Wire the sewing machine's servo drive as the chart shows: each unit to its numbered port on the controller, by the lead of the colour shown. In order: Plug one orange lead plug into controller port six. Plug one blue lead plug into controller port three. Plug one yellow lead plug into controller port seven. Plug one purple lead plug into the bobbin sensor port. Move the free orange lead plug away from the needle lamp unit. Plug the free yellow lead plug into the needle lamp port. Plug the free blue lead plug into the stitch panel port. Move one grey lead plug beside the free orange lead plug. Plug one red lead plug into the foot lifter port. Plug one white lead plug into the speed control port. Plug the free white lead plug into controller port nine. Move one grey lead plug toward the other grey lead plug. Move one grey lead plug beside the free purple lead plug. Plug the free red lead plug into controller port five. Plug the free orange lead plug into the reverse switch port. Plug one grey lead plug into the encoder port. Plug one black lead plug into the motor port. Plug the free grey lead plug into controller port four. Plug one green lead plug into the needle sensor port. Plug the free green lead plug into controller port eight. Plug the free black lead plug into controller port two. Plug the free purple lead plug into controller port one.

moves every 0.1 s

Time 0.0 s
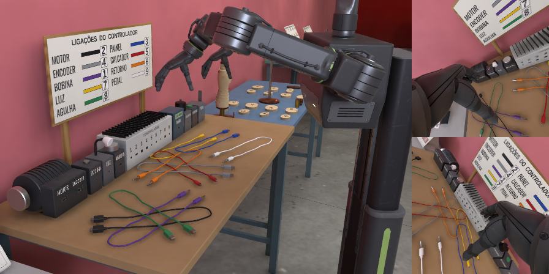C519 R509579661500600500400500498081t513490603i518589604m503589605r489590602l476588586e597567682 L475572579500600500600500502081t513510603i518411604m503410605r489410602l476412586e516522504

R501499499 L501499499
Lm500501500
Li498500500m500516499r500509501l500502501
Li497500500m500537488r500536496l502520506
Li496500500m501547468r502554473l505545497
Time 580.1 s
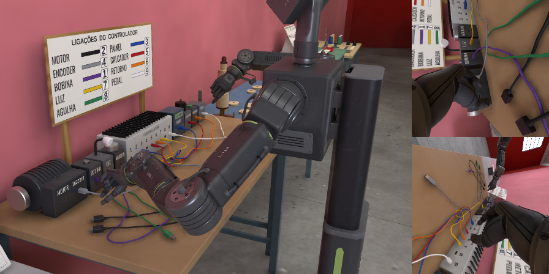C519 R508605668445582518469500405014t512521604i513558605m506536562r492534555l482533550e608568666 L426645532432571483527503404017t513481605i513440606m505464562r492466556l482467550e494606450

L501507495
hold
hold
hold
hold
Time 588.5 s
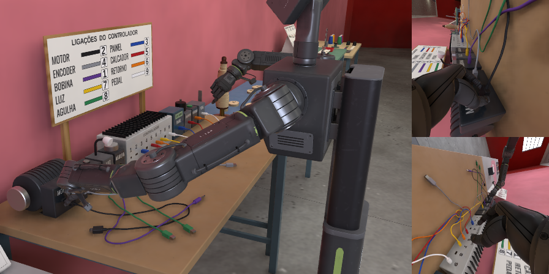C519 R508605667445582518469500405014t512521604i513558605m506536562r492534555l482533550e609568666 L401649537440576527461503408009t513476604i514447606m505463553r492464547l482465543e475594465

Lt501475491i504525489
Lt501472489i502526487
Lt502471488i503527487
Li505527487
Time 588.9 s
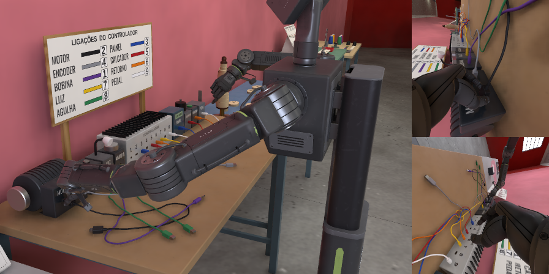C519 R508605667445582518469500405014t512521604i513558605m506536562r492534555l482533550e609568666 L401649537440576527461503408009t512476604i513448606m505462553r492464547l482465543e475594465

Lt502473489i505526488
L499499498t502475490i505525489
L499499497t502476491i504524490
L499501498i504523490
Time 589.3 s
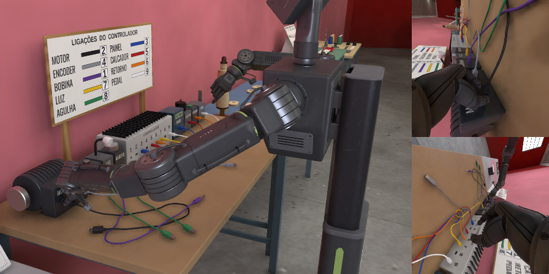C519 R508605668445582518469500405014t512521604i513558605m506536562r492534555l482533550e609568666 L401649536441576528461503408008t512476604i513447606m505462553r492464547l482465543e475594465

L499502499t501478492
L500502501
L501501502
L502499503i502522490
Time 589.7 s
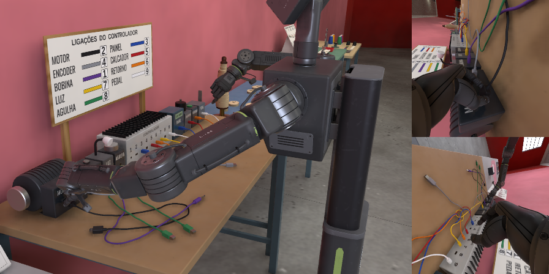C519 R508604667445582518469500405014t512521604i513558605m506536562r492534555l482533550e608568666 L401649536440575528461503408009t512476604i515448606m505462553r492464547l482465543e475594466

L502497503
L501496502t502478492i503521491
L499495500
L499496498
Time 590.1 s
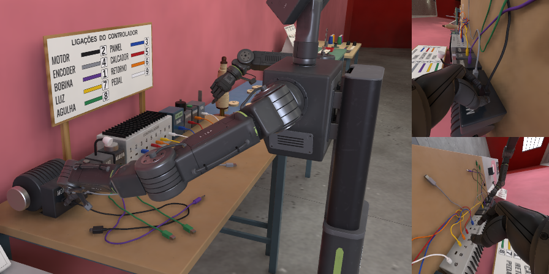C519 R508605667445582518469500405014t512521604i513558605m506536562r492534555l482533550e608568666 L401648537440576527461503408009t513477604i513448605m505462553r492464547l482465543e475594465

L498498496
L498500496
L498502497
L499502499
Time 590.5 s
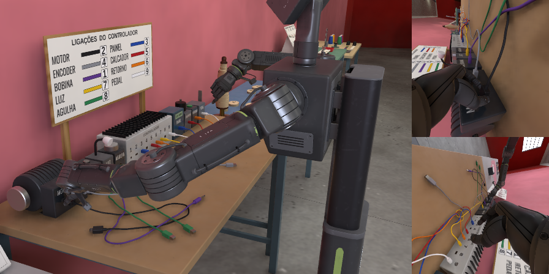C519 R508605668445582518469500405014t512521604i513558605m506536562r492534555l482533550e609568666 L401649536441576528461503408009t513476604i513448606m505462553r492464547l482465543e475594465

L499502501
L498500502t501479493
L497498502
hold
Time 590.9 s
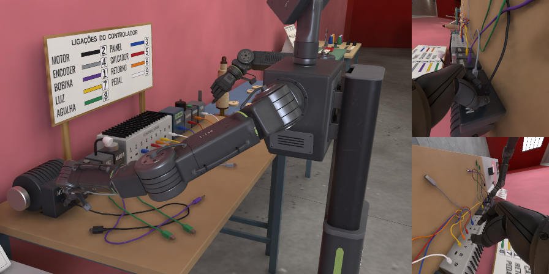C519 R508604667445582518469500405014t512521604i513558605m506536562r492534555l482533550e608568666 L400649537441576528461503408009t513476604i513448606m505462553r492464547l482465543e475594466

L496498501
hold
hold
L497499500t498479493
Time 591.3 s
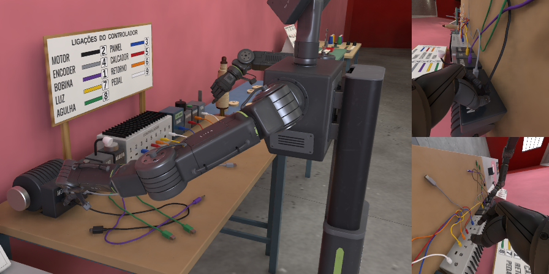C519 R508604667445582518469500405014t512521604i513558605m506536562r492534555l482533550e608568666 L400648537441576527461503408009t514476604i513448606m505462553r492464547l482465543e475594466

hold
hold
L496498500t499474490i504525489
L495497500t501468485i506531483
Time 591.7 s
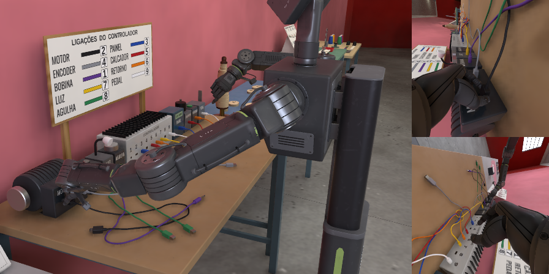C519 R508605668445582518469500405014t512521604i513558605m506536562r492534555l482533550e608568666 L400648537441576527461503408008t514476604i514448606m505462553r492464547l482465543e475594466

L494497500t501467485i506532483
L492497501i506532482
L491498502
L491499502500499501500
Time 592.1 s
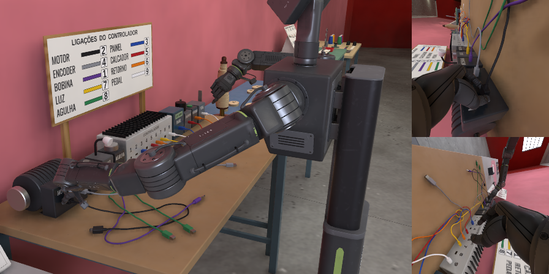C519 R508605668445582518469500405014t512521604i513558605m506536562r492534555l482533550e608568666 L399648537441576528461503408008t514476604i514448605m505462553r492464547l482465543e474594468

hold
L493499501
hold
L494499501t502468485i506533482
hold
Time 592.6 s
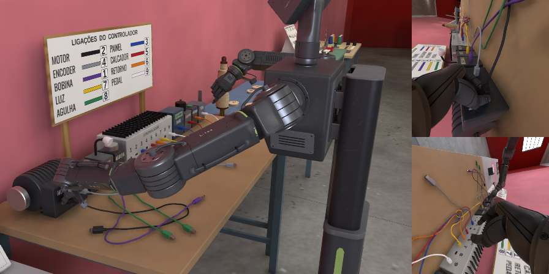C519 R508604667445582518469500405014t512521604i513558605m506536562r492534555l482533550e608568666 L398648537440576527461503408008t516476604i514448606m505462553r492464547l482465543e474594469

hold
L499499499
L503499497
L503500497
L503499497
